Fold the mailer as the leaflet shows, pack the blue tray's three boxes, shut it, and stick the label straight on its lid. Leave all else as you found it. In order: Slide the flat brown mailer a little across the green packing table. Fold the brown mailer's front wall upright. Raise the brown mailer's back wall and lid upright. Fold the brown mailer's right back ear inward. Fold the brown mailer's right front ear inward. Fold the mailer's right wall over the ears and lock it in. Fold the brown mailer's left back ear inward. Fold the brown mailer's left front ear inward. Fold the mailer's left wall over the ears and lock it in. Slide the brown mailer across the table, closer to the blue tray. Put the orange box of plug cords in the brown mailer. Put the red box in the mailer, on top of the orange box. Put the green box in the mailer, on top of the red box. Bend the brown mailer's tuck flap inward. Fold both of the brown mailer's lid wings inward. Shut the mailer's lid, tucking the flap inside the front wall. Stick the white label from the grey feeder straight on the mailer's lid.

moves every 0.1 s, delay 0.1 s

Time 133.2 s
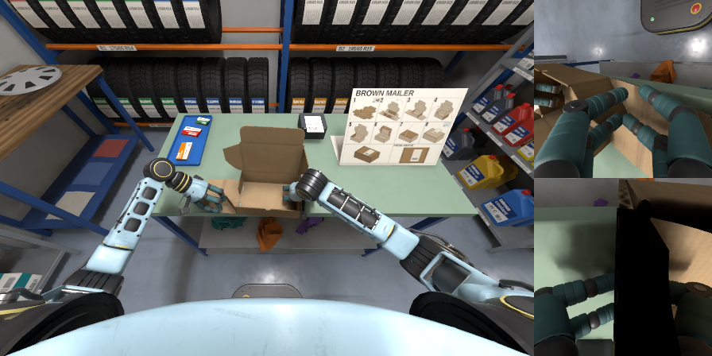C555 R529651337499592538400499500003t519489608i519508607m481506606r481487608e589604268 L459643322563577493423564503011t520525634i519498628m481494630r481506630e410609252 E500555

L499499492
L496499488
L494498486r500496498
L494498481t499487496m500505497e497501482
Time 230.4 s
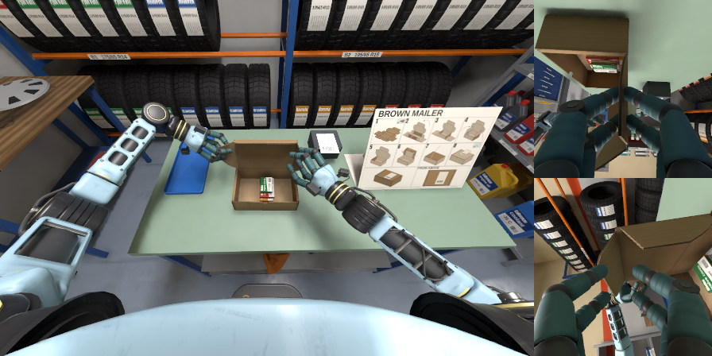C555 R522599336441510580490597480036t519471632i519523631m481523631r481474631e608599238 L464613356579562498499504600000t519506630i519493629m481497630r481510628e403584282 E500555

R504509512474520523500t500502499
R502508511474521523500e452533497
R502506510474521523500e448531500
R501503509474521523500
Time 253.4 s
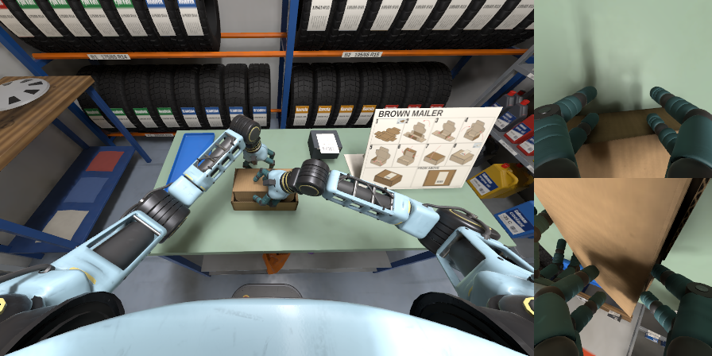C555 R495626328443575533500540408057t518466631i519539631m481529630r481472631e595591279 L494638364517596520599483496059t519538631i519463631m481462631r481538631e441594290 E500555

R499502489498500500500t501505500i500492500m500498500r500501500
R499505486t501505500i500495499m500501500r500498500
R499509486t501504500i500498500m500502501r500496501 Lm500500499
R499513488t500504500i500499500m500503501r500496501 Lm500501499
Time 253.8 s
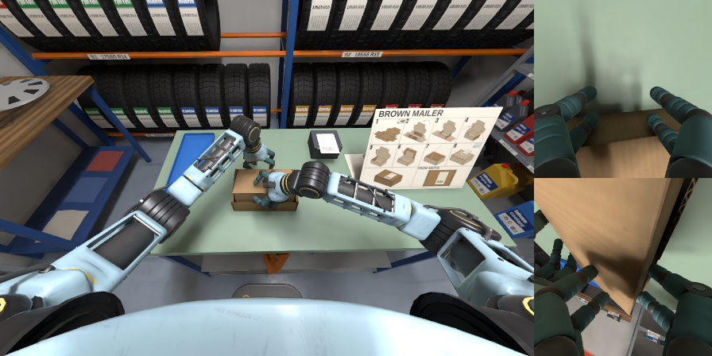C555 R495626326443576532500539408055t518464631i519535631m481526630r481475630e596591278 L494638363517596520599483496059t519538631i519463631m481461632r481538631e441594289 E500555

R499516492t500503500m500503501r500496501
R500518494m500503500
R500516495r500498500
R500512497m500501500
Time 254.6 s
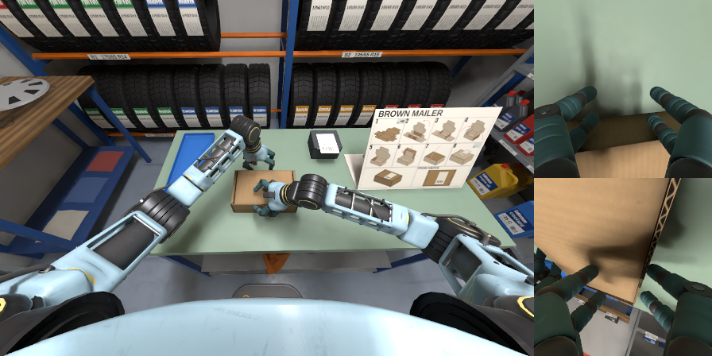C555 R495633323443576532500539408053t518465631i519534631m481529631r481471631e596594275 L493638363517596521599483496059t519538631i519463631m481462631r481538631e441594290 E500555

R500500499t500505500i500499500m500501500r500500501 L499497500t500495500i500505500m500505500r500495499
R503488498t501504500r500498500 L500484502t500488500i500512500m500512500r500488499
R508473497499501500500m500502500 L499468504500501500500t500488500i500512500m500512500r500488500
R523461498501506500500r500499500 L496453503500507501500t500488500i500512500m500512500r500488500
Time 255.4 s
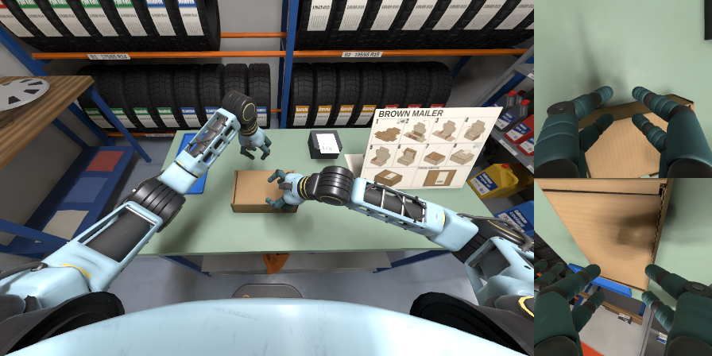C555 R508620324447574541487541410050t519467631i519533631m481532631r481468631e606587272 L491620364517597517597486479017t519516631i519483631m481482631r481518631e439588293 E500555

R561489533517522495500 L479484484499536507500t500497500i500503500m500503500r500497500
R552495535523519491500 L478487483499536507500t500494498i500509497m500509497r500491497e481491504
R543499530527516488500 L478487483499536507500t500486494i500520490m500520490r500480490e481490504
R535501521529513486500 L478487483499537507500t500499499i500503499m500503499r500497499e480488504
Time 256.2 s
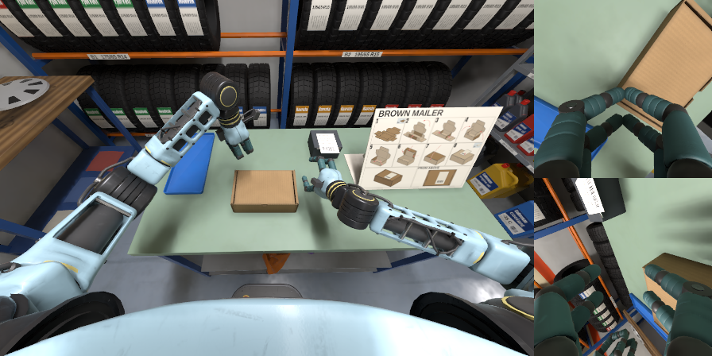C555 R539616340482546587475583450049t519467631i519533631m481533631r481467631e616583257 L477610353510599505553499415000t519509630i519493629m481492629r481508629e425581296 E500555

R526485497532507482500 L470488472498536507500m500497501r500503501e461471497
R528490508531507482500 L464488463498534506500e452471489
R531498523530506483500 L457489454498531506500e444470480
R534507539523504487500 L451493445498522504500e440476469
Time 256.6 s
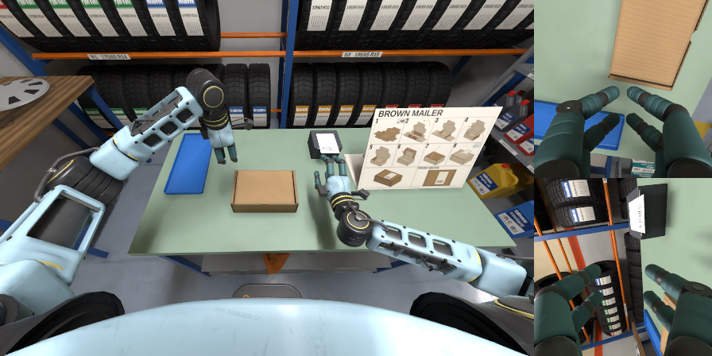C555 R548612342495516599491598483049t519467631i519533631m481533631r481467631e616585252 L467606344503600502516502401007t518512631i519488631m481488631r481512631e412572295 E500555

R535513550514502492500 L448497440
R533515552507501496500 L452500442
R529514546 L459500448497502501500
R521509532 L473500464
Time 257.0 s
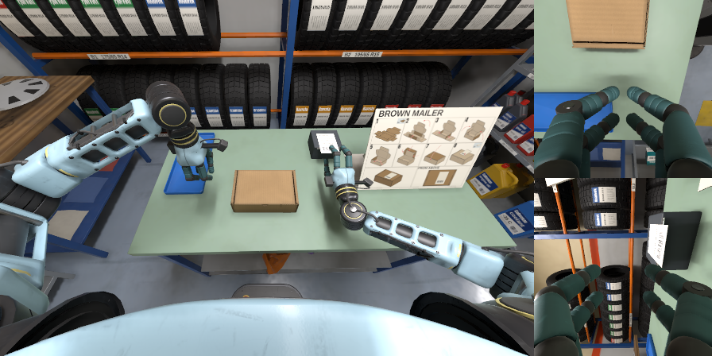C555 R559615357498500600500600500049t519467631i519533631m481533631r481467631e614588255 L452604326501600502501502400007t518512631i519488631m481488631r481512631e393566283 E500555

L486500480
L495500491
L498500496499500500500
L499500498
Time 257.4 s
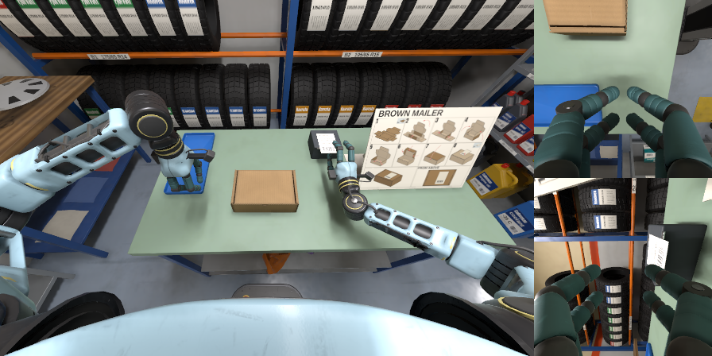C555 R563617363498499600500600501049t519467631i519533631m481533631r481467631e613588257 L447605319500600500501500400007t518512631i519488631m481488631r481512631e386564275 E500555

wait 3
R500499499
R499499499
hold
hold
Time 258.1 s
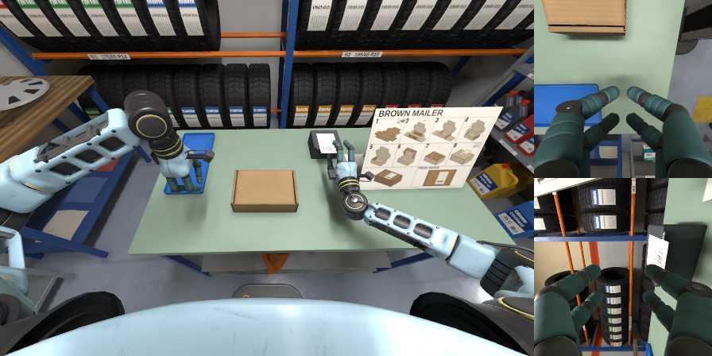C555 R563617364498500600500600500049t519467631i519533631m481533631r481467631e613588257 L447605319500600500501500400007t519512631i519488631m481488631r481512631e386564275 E500555

R500499499
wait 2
R500512501t500505500i500495500m500495500r500505500
R500524504
R499534507t500505500i500495500m500495500r500505500
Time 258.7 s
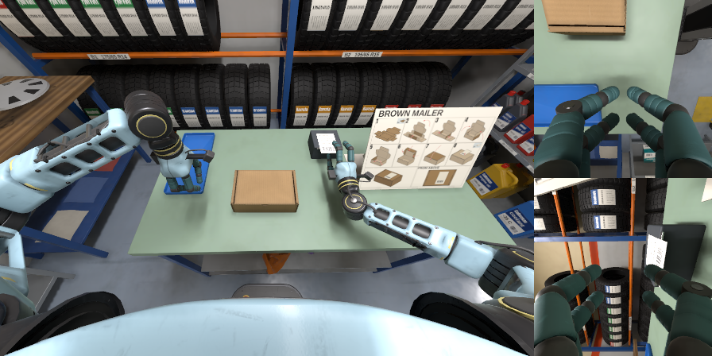C555 R563619364498500600500600500045t519470631i519531631m481531631r481469631e613589257 L447605319500600500501500400007t518512631i519488631m481488631r481512631e386564275 E500555

R499536508t500505500i500495500m500494500r500505500
R499532512t500505500i500495500m500494500r500505500
R499525516t499500500i500499500m500498500r500502500
R500516519t500507498i500489497m500489497r500512497
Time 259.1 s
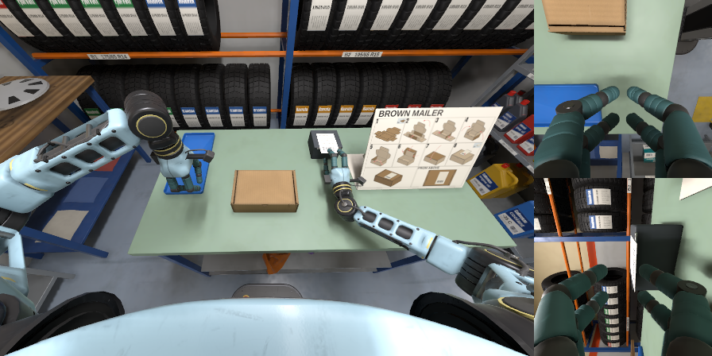C555 R562630368498499600500600501033t519476631i519525631m481525631r481474631e607594259 L447605319500600500501500400007t518512631i519488631m481488631r481512631e386564275 E500555

R500508520t500501500i500499500m500498500r500502500
R500503521499499500500t500507499i500490498m500489497r500510497
R500500520t500498501i500503501m500503501r500497501
R500500514
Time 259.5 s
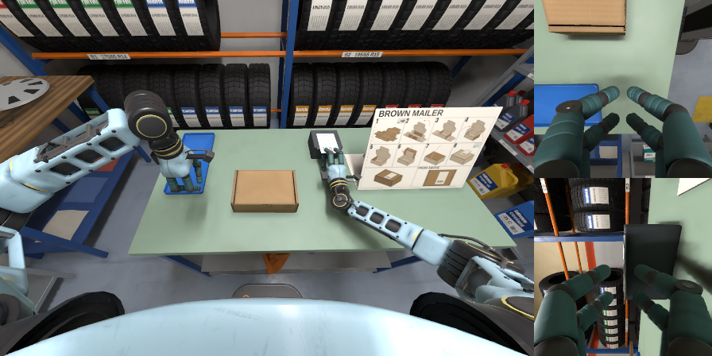C555 R562633374498499600500600501026t519479630i519521630m481520630r481480630e602597263 L447605319500600500501500400007t518512631i519488631m481488631r481512631e386564275 E500555

Rt500497501
Ri500502501
R500499499
hold
hold
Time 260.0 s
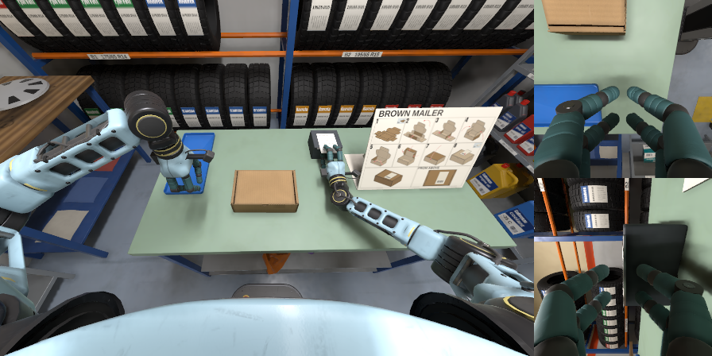C555 R562633377497500600500600500030t519477631i519523631m481523631r481477631e601597266 L447605319500600500501500400007t518512631i519488631m481488631r481512631e386564275 E500555

Rt500505500i500495500m500495500r500505500
hold
Rt500505500i500495500m500495500r500505500
Rt500505500i500495500m500495500r500505500
Rt500505500i500495500m500495500r500505500
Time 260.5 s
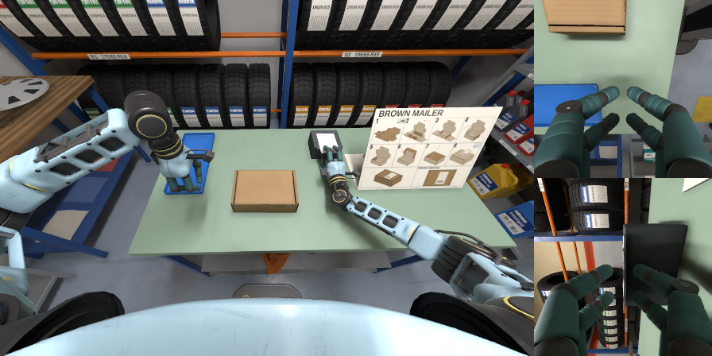C555 R562633377497500600500600500021t519482631i519519631m481518631r481481631e601597266 L447605319500600500501500400007t518512631i519488631m481488631r481512631e386564275 E500555

Rt500505500i500495500m500495500r500505500
Rt500505500i500495500m500495500r500505500
Rt500505500i500495500m500495500r500505500
Rt500505500i500495500m500495500r500505500
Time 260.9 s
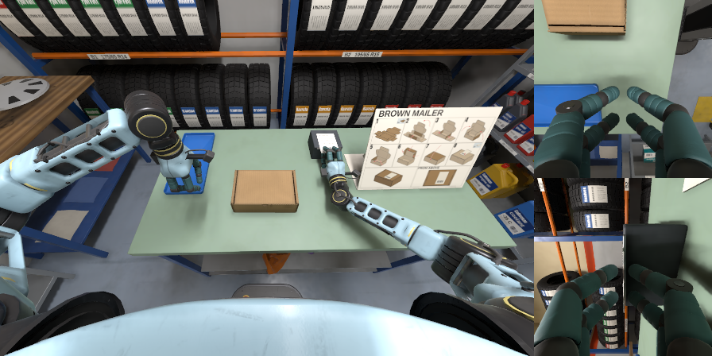C555 R562633377497500600500600500009t519488631i519513631m481513631r481487631e601597266 L447605319500600500501500400007t518512631i519488631m481488631r481512631e386564275 E500555

Rt500505500i500495500m500495500r500505500
Rt500505500i500495500m500495500r500505500
Rt500502500i500497500m500497500r500503500
Rt500509495i500485493m500486493r500514493
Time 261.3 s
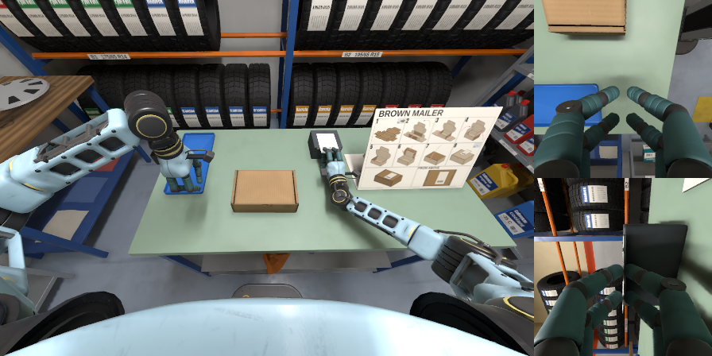C555 R562633377497500600500600500000t519493631i519508631m481508631r481492631e601597266 L447605319500600500501500400007t518512631i519488631m481488631r481512631e386564275 E500555

Rt500518489i500472482m500473482r500527482
Rt500524483i500464472m500464472r500535472
Rm500466473r500534473
Rt500523485i500466473r500533474
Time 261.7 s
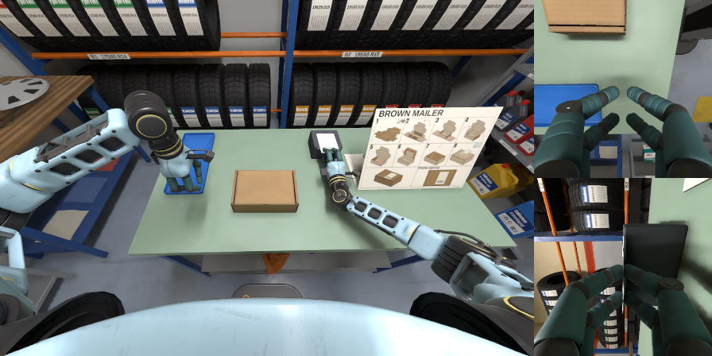C555 R562633377497500600500600500000t519495630i519506630m481505630r481495630e601597265 L447605319500600500501500400007t518512631i519488631m481488631r481512631e386564275 E500555

hold
R500499497
R500498492
R500497486
R500495478
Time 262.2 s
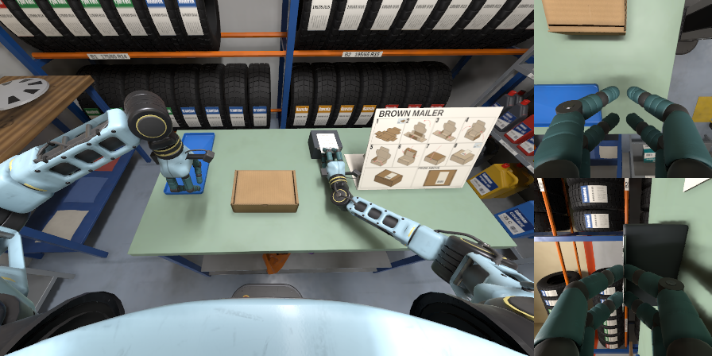C555 R562633377497500600500600500000t519496630i519506630m481505630r481495630e601597265 L447605319500600500501500400007t518512631i519488631m481488631r481512631e386564274 E500555

R500492476
R501488473
R500482471
R500466468
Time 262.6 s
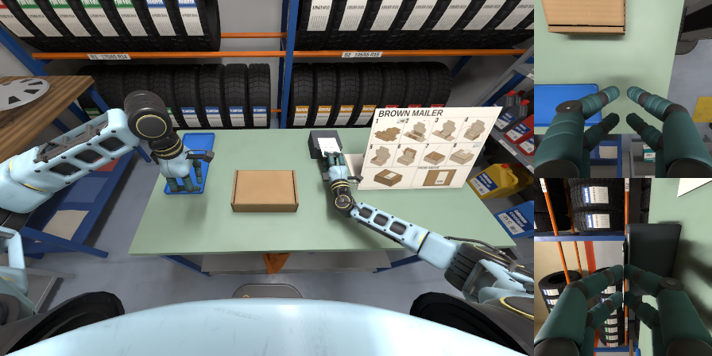C555 R562631370497500600500600500000t519496630i519505630m481505630r481495630e605596261 L447605319500600500501500400007t518512631i519488631m481488631r481512631e386564275 E500555

R500451467
R500445470
R500449475
R499465484
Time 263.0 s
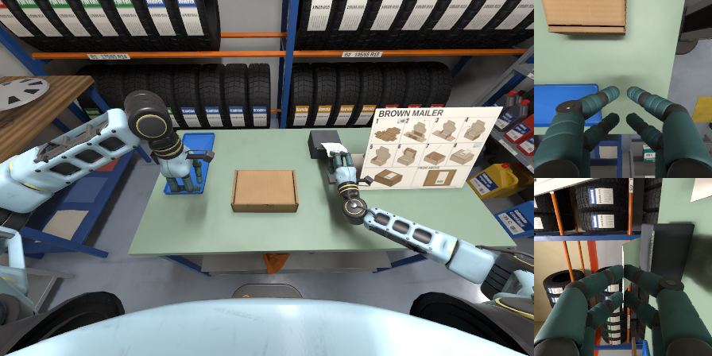C555 R563618360498501600500600499000t519496630i519505630m481505630r481495630e614588255 L447605319500600500501500400007t518512631i519488631m481488631r481512631e386564275 E500555

hold
hold
R500497498
hold
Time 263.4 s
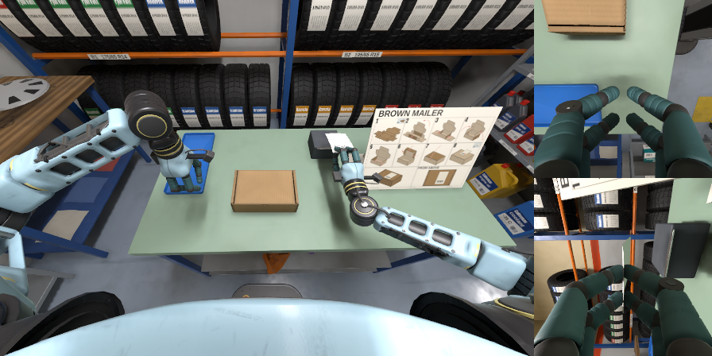C555 R563610356498500600500600500000t519496630i519505630m481505630r481495630e617583253 L447605319500600500501500400007t518512631i519488631m481488631r481512631e386564275 E500555

hold
R481500488500500500500e495506504 L515501508
R462502477498501500500t500522486 L531503518
R445504467497501500500 L547505527
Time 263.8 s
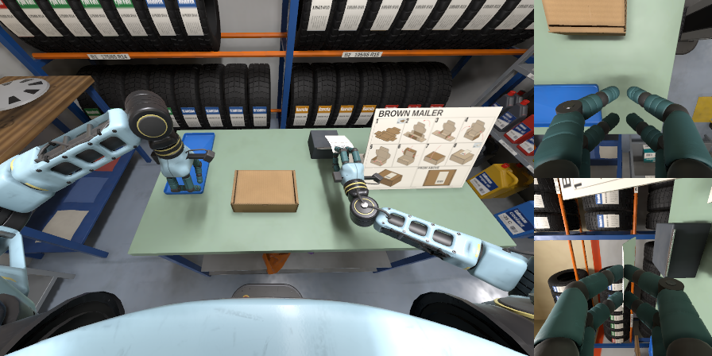C555 R562610355497500600500600500000t519496630i519505630m481505630r481495630e617584253 L448605320500600500501500400007t518512631i519488631m481488631r481512631e387565276 E500555

R438505463496500500500 L554506532
R434505460496500500500 L558506533
R433504458496500500500 L559506533
R432503458496500500500 L560506533
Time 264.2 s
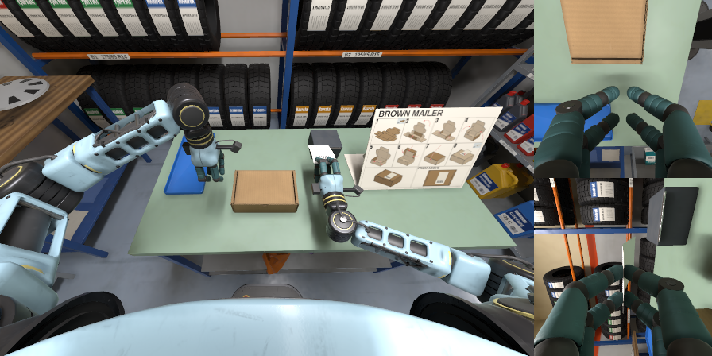C555 R545611346498504600500600496000t519496630i519505630m481505630r481495630e610594254 L461607328500600499501499400007t518512631i519488631m481488631r481512631e401568289 E500555

R432504458496500500500 L560506533
R432504459496500500500e447536501 L560506534
R433504459496500500500 L559506533
R436503461496500500500 L556506532
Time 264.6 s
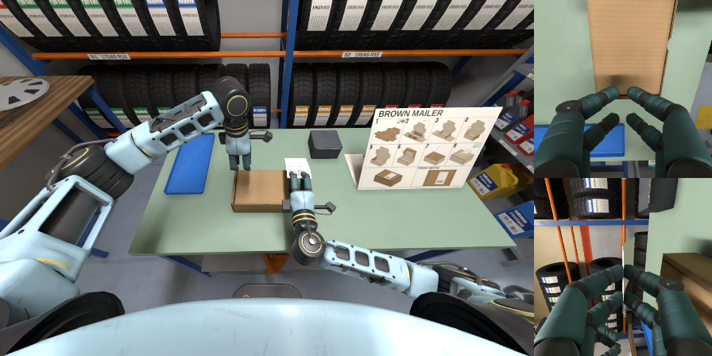C555 R521613330499509600500600491000t519496630i519505630m481505630r481495630e594607254 L483609341499600498501498400007t518512631i519488631m481488631r481512631e421568300 E500555

R441503464496500500500 L550505528
R459502474 L534503518
R477500485 L518501509
hold
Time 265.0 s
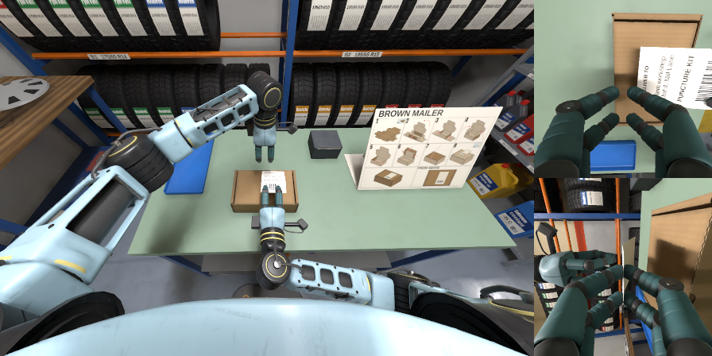C555 R502615319500513599500599487000t519496630i519505630m481505630r481495630e577615252 L499611351499600498501498400007t518512631i519488631m481488631r481512631e440565303 E500555

hold
hold
R500500499
hold
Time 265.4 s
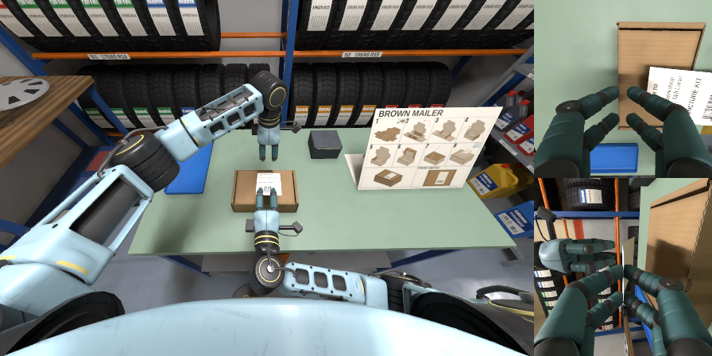C555 R500615318500514599500599486000t519496630i519505630m481505630r481495630e575615252 L501611352500600500501500400007t518512631i519488631m481488631r481512631e442565304 E500555

hold
R500501499
hold
hold
hold
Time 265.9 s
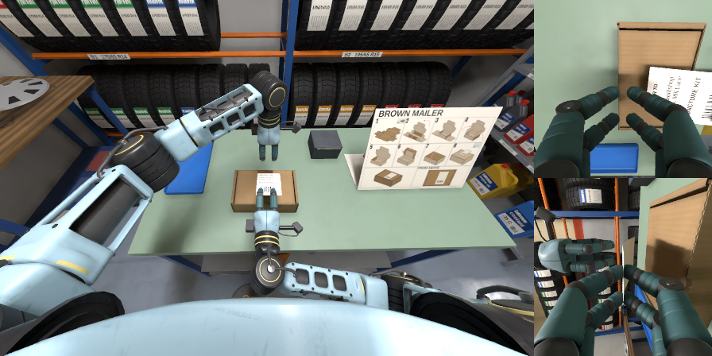C555 R500615318499514599500599486000t519496630i519505630m481505630r481495630e575615252 L501611352500600500501500400007t518512631i519488631m481488631r481512631e442565304 E500555

R502510513496500500500t500521487i500465472 L501509493e496502499
R503521526492500500500 L502519487
R503530529490500500500 L502527484
R502532522491500500500 L502527484
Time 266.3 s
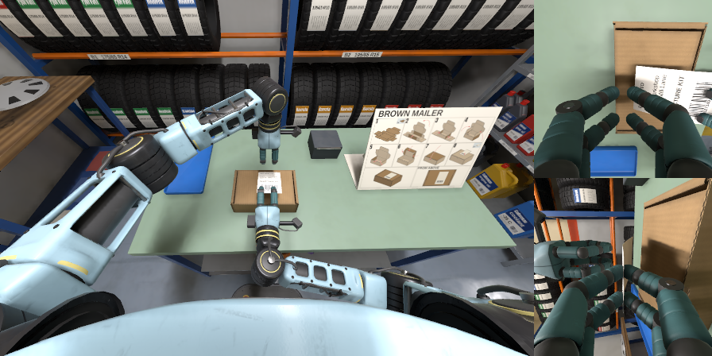C555 R500619323499518598500598482000t519496630i519505630m481505630r481495630e575615253 L501615350500600500501500400007t518512631i519488631m481488631r481512631e441566304 E500555

R501523512493500500500 L501520487
hold
R500504500
hold
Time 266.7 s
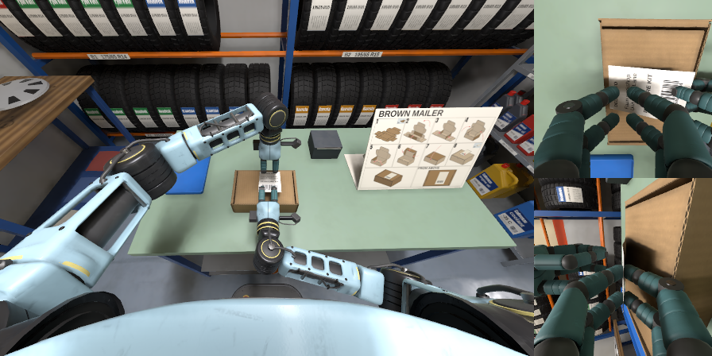C555 R501627327500525597500597475000t519496630i519505630m481505630r481495630e575615254 L502621346500600500501500400007t519512631i519488631m481488631r481512631e439570302 E500555

hold
hold
L500507499
L500515498
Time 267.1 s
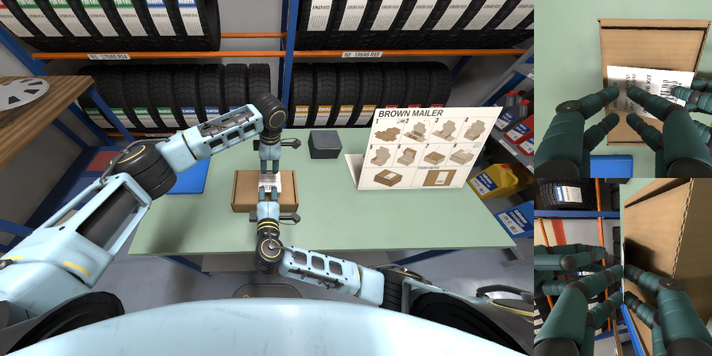C555 R501627327500526597500597474000t519496630i519505630m481505630r481495630e574615254 L502621346500600500501500400007t518512631i519488631m481488631r481512631e439570302 E500555

L500522497
L500524497
L500524497
L500523497
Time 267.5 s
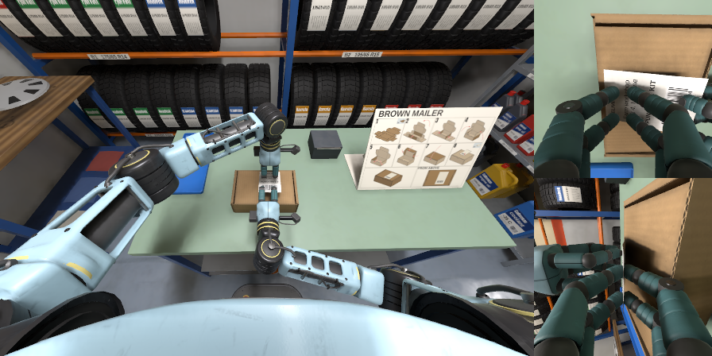C555 R501627327500526597500597474000t519496630i519505630m481505630r481495630e574615254 L502628346500600500501500400007t518512631i519488631m481488631r481512631e440573301 E500555

L499516497
hold
L499508498
hold
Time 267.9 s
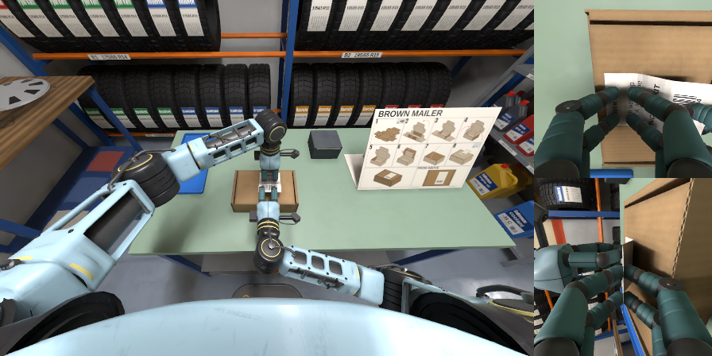C555 R501627327500526597500597474000t519496630i519505630m481505630r481495630e575615255 L502631346500600501501501400007t518512631i519489631m481488631r481512631e440575301 E500555

hold
Rt500511494i500480488m500481489r500519489 Li500498501m500499501
Rt500501500i500501500m500501500r500501500
Rt500498500i500502500m500502500r500498500
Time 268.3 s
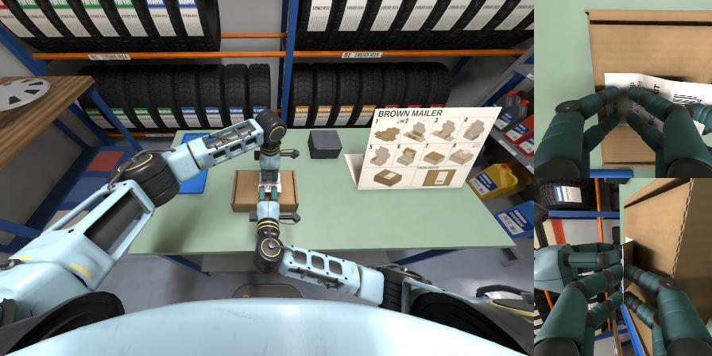C555 R501627328500526597500597474000t519495630i519506630m481505630r481495630e574615255 L502631346500600501501501400007t518512631i519489630m481488630r481512631e440575301 E500555

Rt500496500i500504500m500504500r500496500
Rt500490500i500508500m500509500r500490500 Lm500499502r500501501
Rt500489500i500510500m500511500r500490500
Rt500493501i500512501m500511501 Li500497502
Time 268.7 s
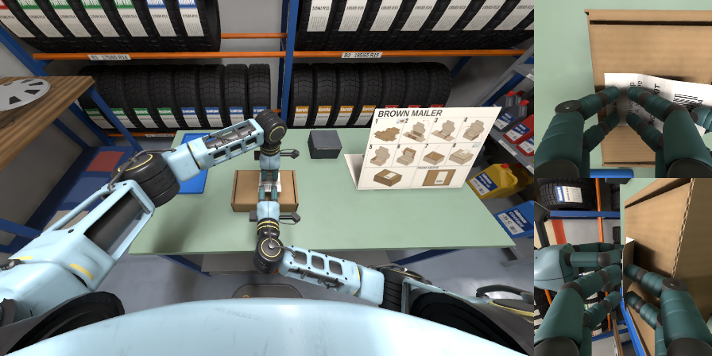C555 R501627328500526597500597474006t519488630i519510630m481511630r481489630e574615255 L502631346500600501501501400007t518512631i519489630m481488630r481512631e440575302 E500555

Ri500511501m500510501r500496501
Ri500511501m500509501 Lm500498502
Ri500510501m500508501
Ri500510501m500508501
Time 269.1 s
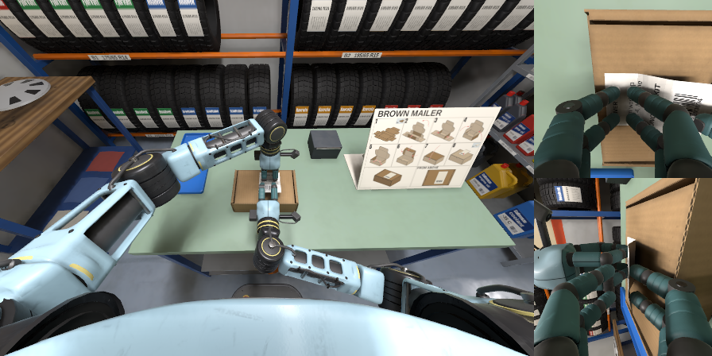C555 R500626328499526596500596474015t519483631i519515630m481516630r481483631e574615255 L502631347500600501501501400007t518512631i519489631m481489631r481512631e440575302 E500555

Ri500510501
R500504496i500510502 Li500496502r500502500
R499503488i500510502
R499501481i500510502m500506502
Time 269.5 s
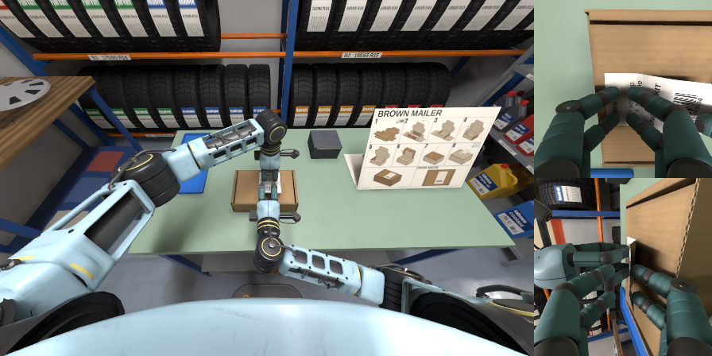C555 R501626327499527596501596473017t519483631i519517630m481518630r481483631e574615255 L502631347500600501501501400007t518512631i519489631m481489631r481512631e440575302 E500555

R499500477m500504501 Lm500497502
R499497470m500501500 Li500495502
R503494466502500501500i500504501m500499500 Li500494502m500496502
R512490461504500500500i500495500m500495499 Lm500496502r500499500
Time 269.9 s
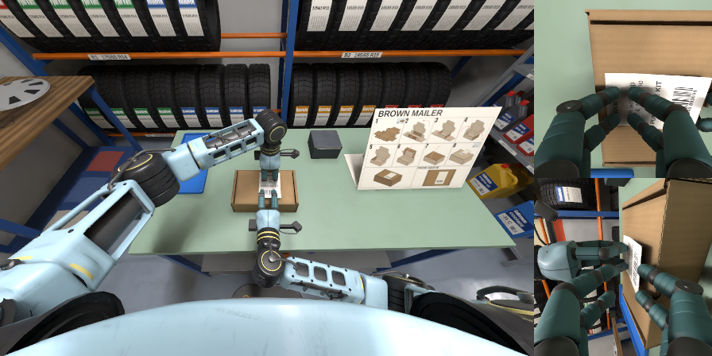C555 R501625319499526596501596474025t519483631i519525632m481523632r481483631e575616252 L502631346500600501500501400007t518512631i519489631m481489631r481513631e440575302 E500555

R523485452507500500500i500493499m500494499
R530482448509501500500i500493499e533491479 Li500494502m500496502
R531482450510501500500
R525486462508501500500
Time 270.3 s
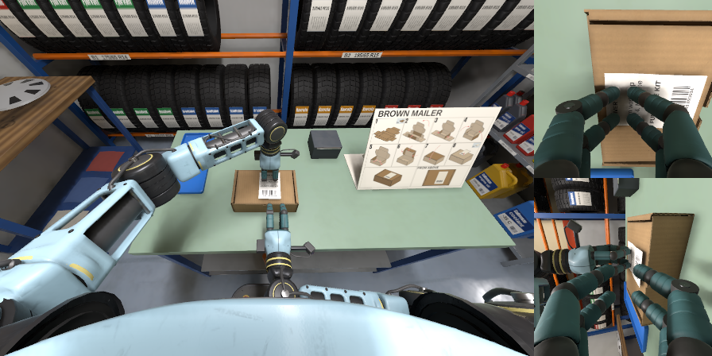C555 R506621306499521598501598479020t519483631i519519631m481518631r481483631e583614245 L502631346500600501500501400007t518512631i519489631m481489631r481512631e440575302 E500555

R516492478
hold
hold
R500499500 Lm500496502
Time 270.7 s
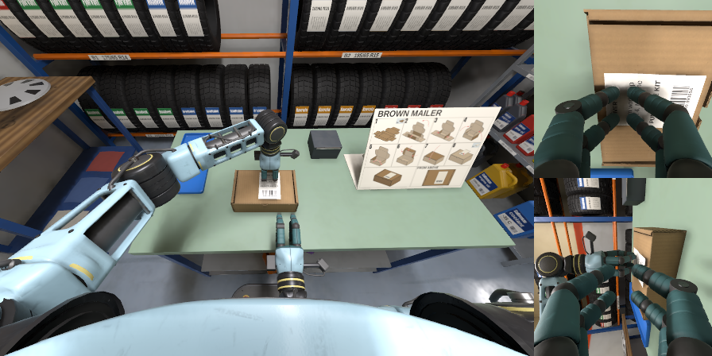C555 R513618297499514599500599486018t519483631i519518631m481517631r481483631e589612242 L502631346500600501501501400007t518512631i519488631m481488631r481512631e440575302 E500555

Li500494503
L499506499
L499499499
L499491496i500493503
L499489483i500494502m500496502
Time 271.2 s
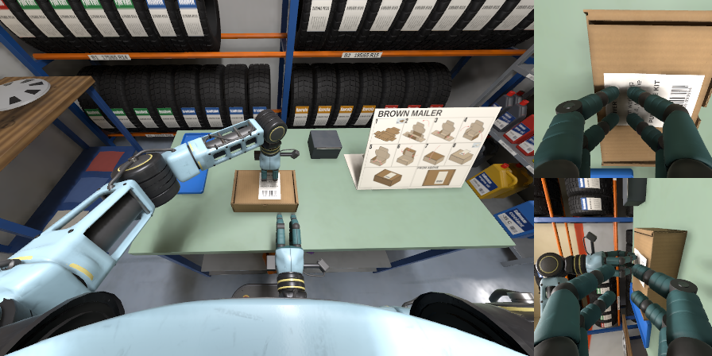C555 R513618296500514599500599486018t519483631i519518631m481517631r481483631e589612241 L502631346500600501501501400008t518512631i519487632m481487632r481512631e440575301 E500555

L499491469i500497500m500499500
L499504469i500503498m500502499e485505497
L499515479i500505498m500503498e492507496
L499516490
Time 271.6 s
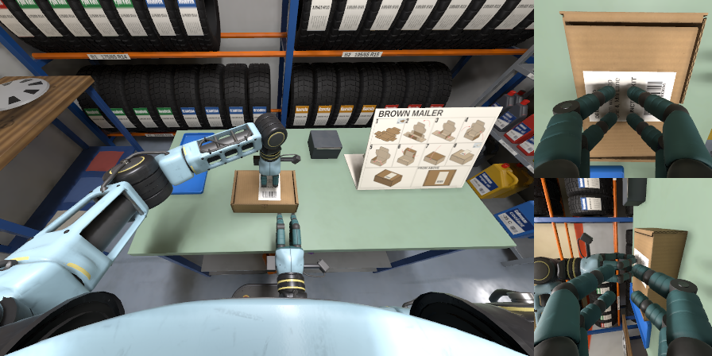C555 R513617296500514599500599486018t519483631i519518631m481517631r481483631e589612241 L502630338500600501501501400011t518512631i519484632m481486632r481512631e435576300 E500555

L500509496
L500497497m500501500
L499489493i500502500
R500500499 L499486479
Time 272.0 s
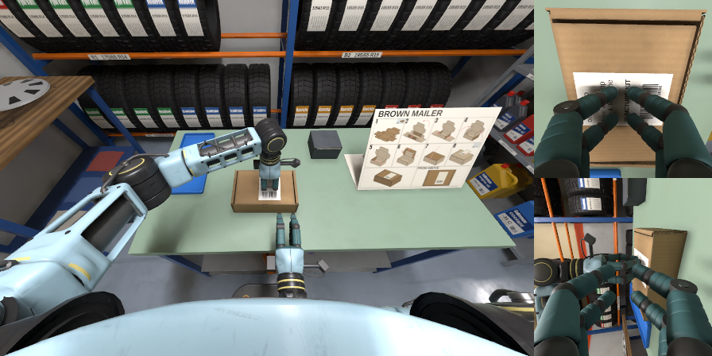C555 R513618296500514599500599486018t519483631i519518631m481517631r481483631e589612241 L502632337500600501501501400009t518512631i519487631m481487631r481512631e435577300 E500555

L499490467i500501500
L499504469
L499517479
L499517491
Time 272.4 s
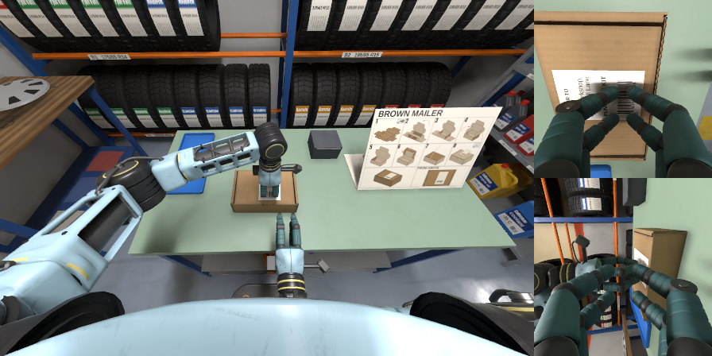C555 R513618296500514599500599486018t519483631i519518631m481517631r481483631e589612241 L502629329500600501501501400007t518512631i519488631m481488631r481512631e431578299 E500555

L500511497
hold
Li500499501
hold
Lm500499501
Li500498501
hold
Rt500489500i500510500m500511500r500489500 L500497498t500514500i500485501m500485501r500513500
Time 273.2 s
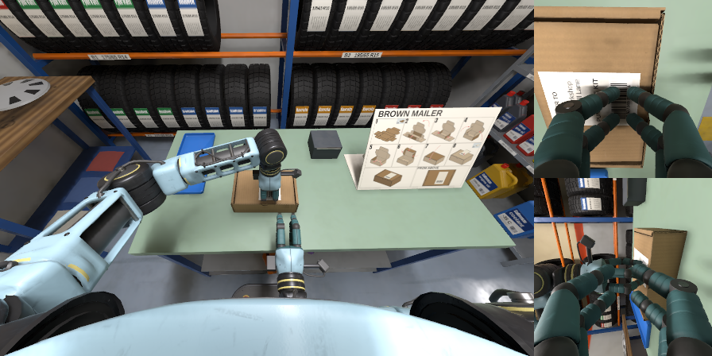C555 R513618296500514599500599486018t519483631i519518631m481517631r481483631e590612241 L502632328500600501501501400007t518512631i519489631m481488631r481512631e431579298 E500555

L500483498t500521499i500477500m500478500r500520499
Rt500491500i500509500 L492467497t500517500i500476500m500476500r500517500
L477454494t500506500i500490500m500490500r500508500
L459454489t500499500i500501500m500500499r500501500e461482498
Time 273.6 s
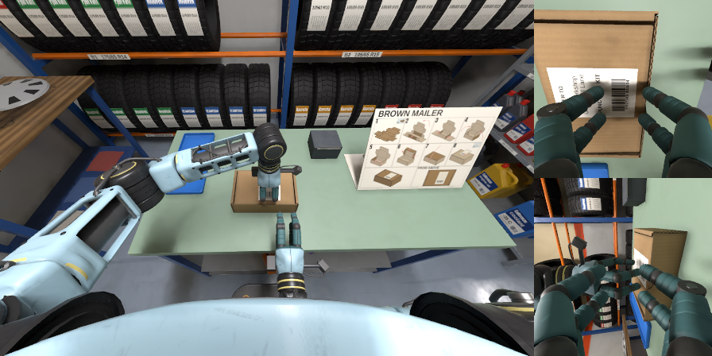C555 R513618296500514599500599486038t519473631i519527631m481527631r481473631e589612240 L500626327500600500501500400046t518530631i519468631m481468631r481529631e430578298 E500555

L444461485m500504500
L434469483m500504500e439479484
L430474482t500499500e436476477
L428475481e436476470
